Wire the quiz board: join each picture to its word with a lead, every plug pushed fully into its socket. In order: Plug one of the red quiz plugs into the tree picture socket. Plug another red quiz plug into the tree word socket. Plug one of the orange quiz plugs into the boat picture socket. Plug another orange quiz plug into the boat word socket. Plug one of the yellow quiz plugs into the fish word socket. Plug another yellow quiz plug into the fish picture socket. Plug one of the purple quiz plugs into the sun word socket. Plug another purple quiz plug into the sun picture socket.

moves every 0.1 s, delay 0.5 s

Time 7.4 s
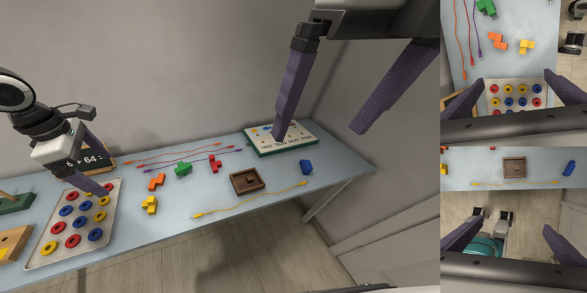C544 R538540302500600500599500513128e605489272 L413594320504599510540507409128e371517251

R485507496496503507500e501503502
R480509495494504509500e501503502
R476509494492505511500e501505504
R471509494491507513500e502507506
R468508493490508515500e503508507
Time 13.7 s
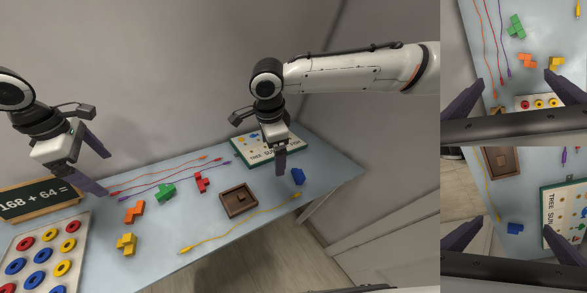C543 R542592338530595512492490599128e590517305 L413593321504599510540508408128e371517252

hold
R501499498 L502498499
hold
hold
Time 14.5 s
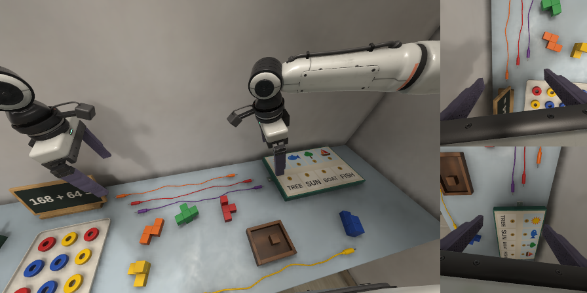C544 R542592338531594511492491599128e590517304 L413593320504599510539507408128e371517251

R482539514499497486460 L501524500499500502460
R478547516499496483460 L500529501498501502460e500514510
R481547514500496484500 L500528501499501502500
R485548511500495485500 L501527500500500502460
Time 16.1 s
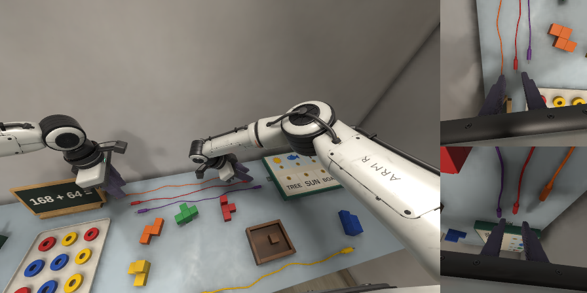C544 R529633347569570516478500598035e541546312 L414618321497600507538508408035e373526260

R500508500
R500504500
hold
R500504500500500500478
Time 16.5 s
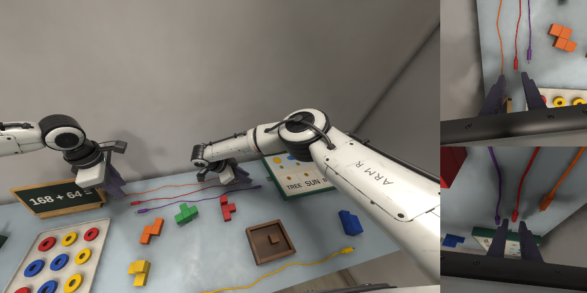C544 R530639347569571515478500598023e541550311 L414618321497600507538508408035e373526259

hold
hold
hold
hold
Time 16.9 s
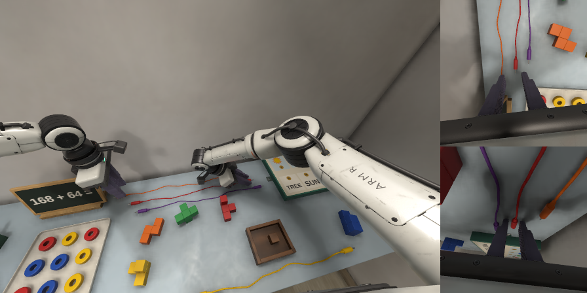C544 R530642347569570516478500598023e540553311 L414618321497600507538508408035e373526260

hold
hold
hold
R501496500499501507500 L500505501497501507500
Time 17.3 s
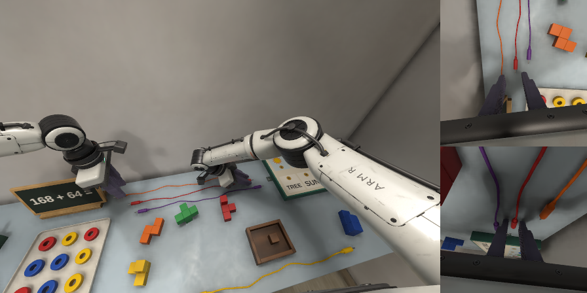C544 R529642347570570516478500598016e539553311 L414618321497600507538508408035e373526260

R500487499500503514500 L500510501494502514500
R500483500500505517500 L501511501493503516500
R499484499500505517500 L500510500493503516500
R497486498500505517500 L500511499494503516500e526510530
R496487498500505517500e537482500 L501511500494503516500e513510516
R496488499501505517500 L501511501494502515500e531510528
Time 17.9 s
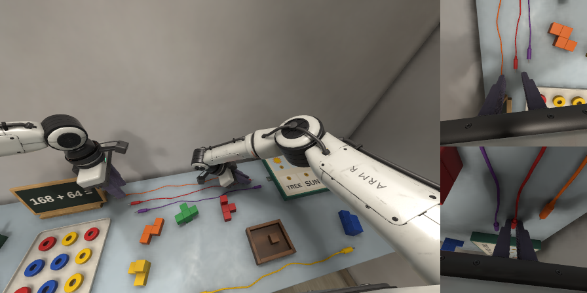C544 R530642347567573515479499598011e542551312 L414619321493600505537507407035e375526262

R495487498501505518500 L501511501493502516500
R495489498500504518500 L501511501493503516500
R493490498500504518500 L501512500493503516500
R492489498500505517500 L500512500494503516500
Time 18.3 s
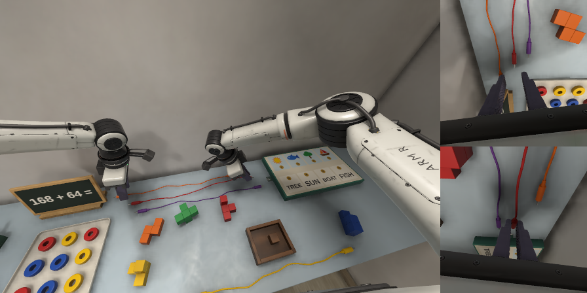C544 R529635346547588512486494599011e560541314 L414623321469595496531506405035e386526277

R493490498500505516500 L501510501495503515500
R495494499500503510500 L501506501497502509500
hold
hold
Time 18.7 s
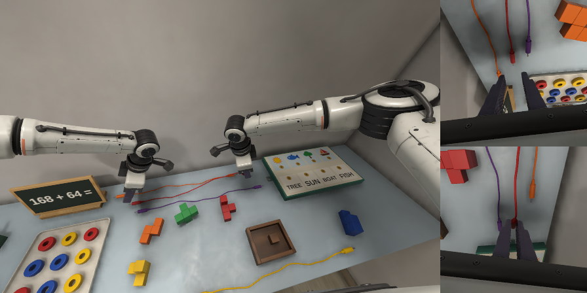C544 R526629345522597511496490599011e576536312 L414628321447584488526503403035e401531288

hold
hold
hold
R501501499
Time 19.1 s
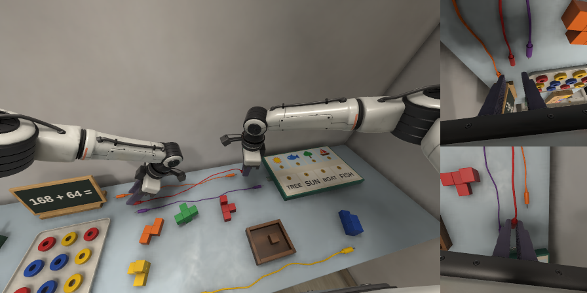C544 R523625345501599511504489599011e588536308 L414632321431570485522500402035e414539295

hold
hold
hold
L503503500500499500487
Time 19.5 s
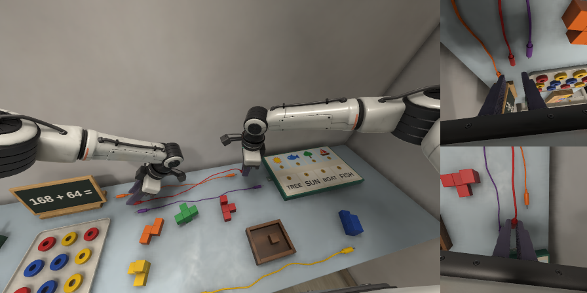C544 R523625345501599510504489599011e588536308 L414633321431570485522500402035e414539295

L506507500
L505513500500499500500
L502517500
L500517501e502517500
L499514500e499517499
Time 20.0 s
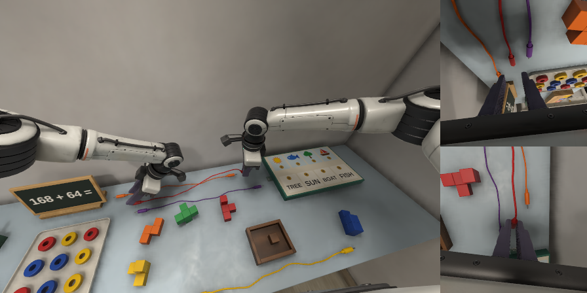C544 R524625345501599510504489599011e589536308 L414633321431571485522500402035e414539295

L499511500
L500508500
hold
L500503500
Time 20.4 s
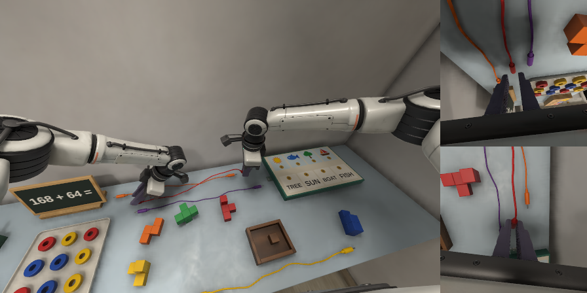C544 R524625345501599510504489599011e589536308 L416638321431570484524500403022e417543296

L500503500500500499479
hold
hold
hold
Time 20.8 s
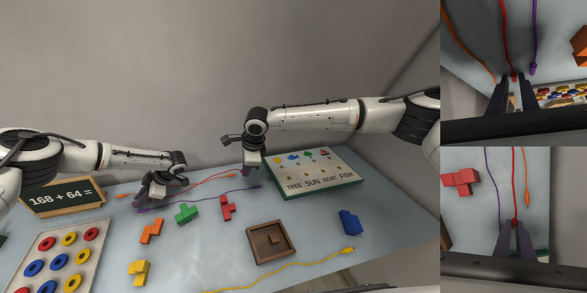C544 R524625345501599511504489599011e589536308 L416642322431570484523500403022e417548295

hold
hold
hold
hold
R500495500500501504500 L500490501502499495500
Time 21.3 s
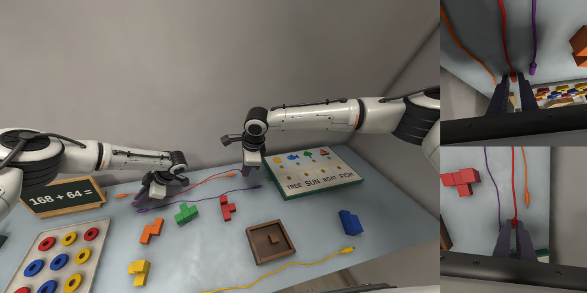C544 R524625345501599511504489599011e588536308 L416642321431570483523500403012e417548295

R500490501501502508500 L500477501505499490500
R500488500501502509500 L500472500506498486500
R500489499500502509500 L500475499506497484500
R499489500500502509500 L500477501506496484500
R500489501500502508500 L501477502506497484500e467478477
R501489501500502508500 L503477501506497484500e469481475
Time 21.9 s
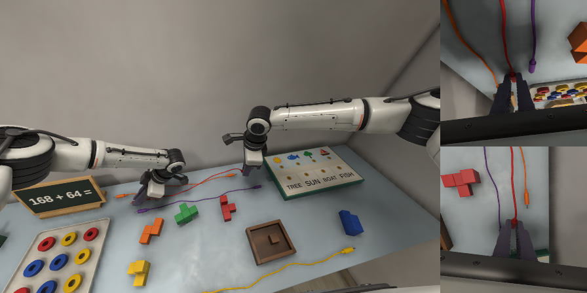C544 R524624344497599511506489599011e590536307 L416639321435574485524501403012e415546294

R500489500500502509500 L503478501507497484500e468490472
R500489500500502509500 L503478502507497484500e471492471
R500488501500503508500 L504478503506497484500e475493472
R501489501500503508500 L506479504506497484500e477497472
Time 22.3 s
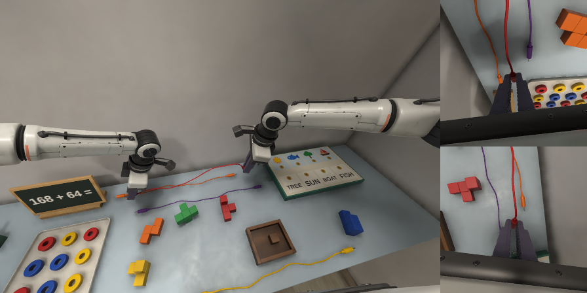C544 R524619345484598512510490599011e599536303 L416628322455589490529505404012e397535286

R500489501501502509500 L506479505507497484500e479502473
R500489501501502509500 L507480505507497484500e481502473
R501489501500502509500 L509481506507498484500
R501490501500502508500 L510481507507498484500
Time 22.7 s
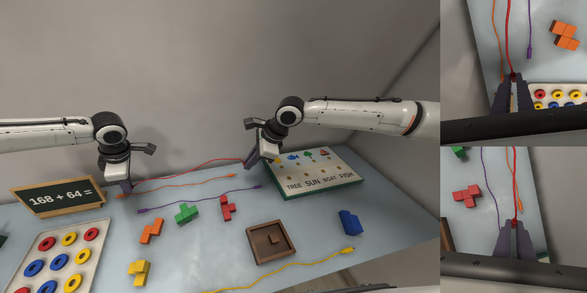C544 R524614345472595513515491598011e606536298 L418618323478598499534507406012e383528274

R501489501500502508500 L512482508506497484500
R500488501500502509500 L514485510506497484500
R501489502500502509500 L515486511507497484500
R501490503500503509500 L516488512507497484500
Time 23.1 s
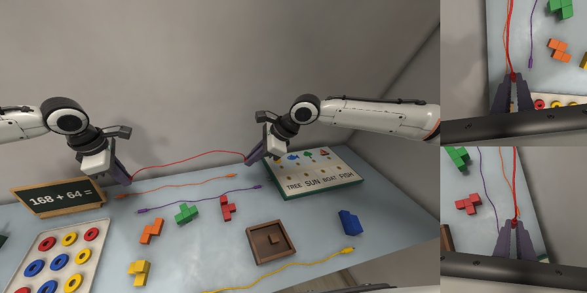C544 R524609345460590515520492598011e612537293 L421609325503600509540507409012e374528262

R502489503501503508500 L518491512507497484500
R502489504501502508500 L519494514507497484500
R503491505500502509500 L520496514507497484500
R504494506500502509500 L521498515507498484500
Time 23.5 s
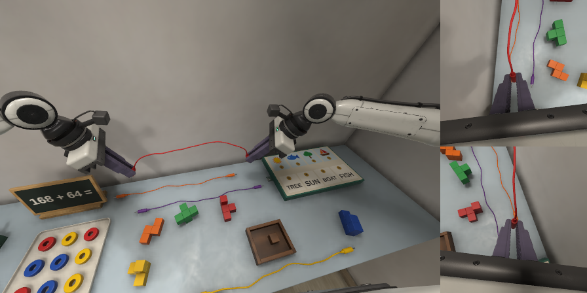C544 R524604346449584517524495597011e617539288 L426601329526595519546506411012e369531253

R505497507501502508500 L519500514507498485500
R504499505 L510501508504498490500
L503501502
R500500501500500500500 L500500500
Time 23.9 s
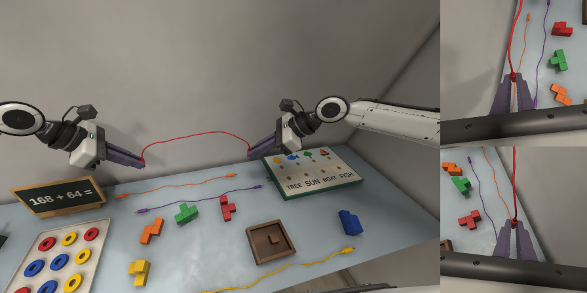C544 R525599347439577519528498596011e620540284 L435598334547583530551503414012e367535249

R500500500
hold
hold
B499500499
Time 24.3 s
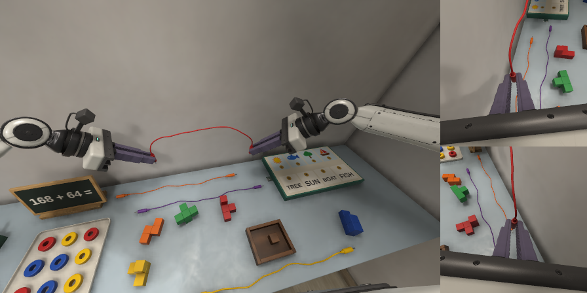C544 R527598350433571521530500595011e623542280 L441598339560571538554500416012e366540248

B497500491
R500500500 B494500475
R501500500 L501500500 B490500459
R502500500 L502500500 B486501446
B484501438
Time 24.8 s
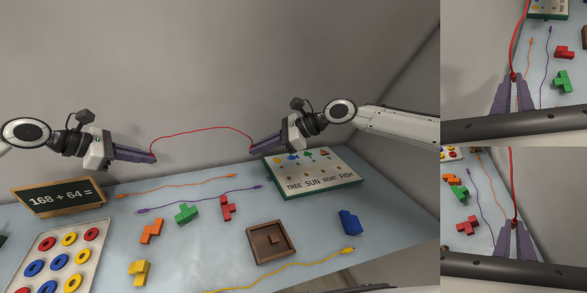C544 R527598350433571521530500595011e623542280 L441598339560571538554500416012e366540248

R501499499 L501499500501500500500 B484501435
B485501438
B487501446
B490500458
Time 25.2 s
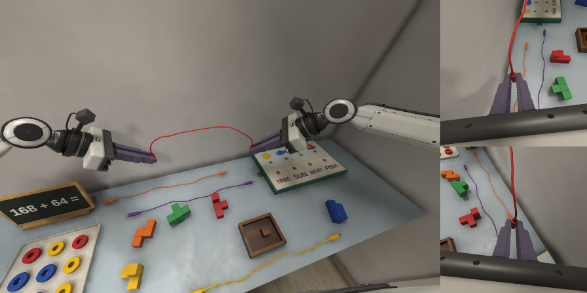C544 R527598350433571521530500595011e621542283 L441598339560571537553500415012e365540246

R498501500 L498500500 B493500473
hold
R498500500 L498501499
hold
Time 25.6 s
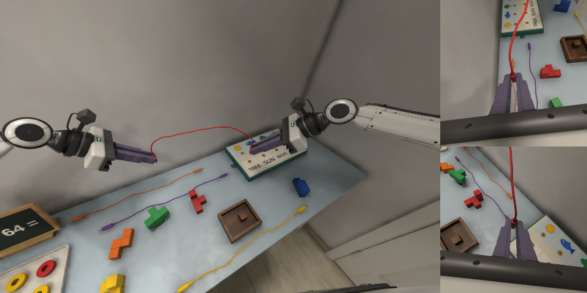C544 R527598350433571521530500595011e621542283 L442598339560571538553500415012e365540246

L500500500
hold
hold
hold
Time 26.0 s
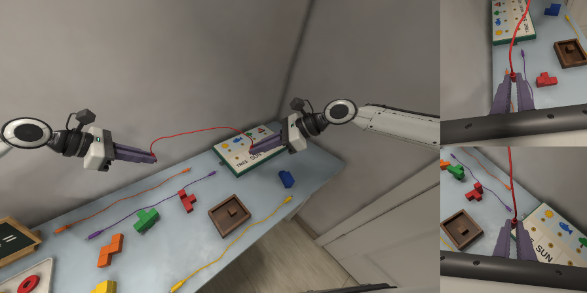C544 R527598350433571521530500595011e623543280 L441597339560571538553500415012e366540248

R507503516500507500500 L520503508500498500500
R514506531500514500500 L541506517500496500500
R517508537500516501500 L550508520500495500500
R517508537500517500500 L549506520500495500500e522493539
R516507536500517500500 L547505519501496500500e526492540
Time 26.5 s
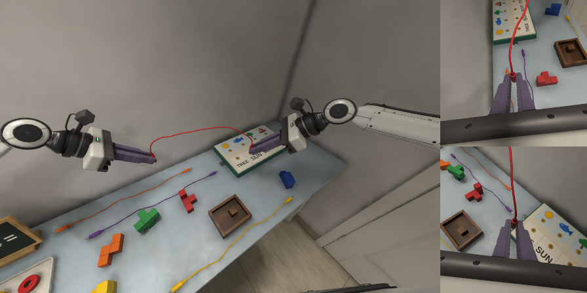C544 R527598350433571521530500595011e623542280 L441598339560571538553500415012e366540247

R516506536500517500500 L547506519501496500500e529494538
R517508536500517500500 L548507519500495499500e531496536
R516508537501517500500 L547507520500495499500e534499534
R516508537501516500500 L547507519500495500500
